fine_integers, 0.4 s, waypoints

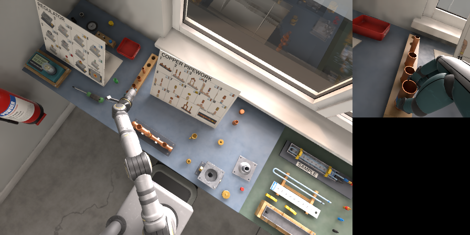R 488 495 57, 9 43 -90, 98 -20 0, 17, tips 13 24 105, 18 53 106, 3 53 105. Base. Camera 315 102 1176, 17 9 -98, 53 -85 2
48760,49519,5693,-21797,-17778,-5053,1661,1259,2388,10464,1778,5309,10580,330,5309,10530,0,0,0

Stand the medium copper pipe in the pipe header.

48791,49050,8199,-21797,-17777,-5051,231,1272,2825,10404,1747,4945,10493,339,5260,10466,-5,-3,1
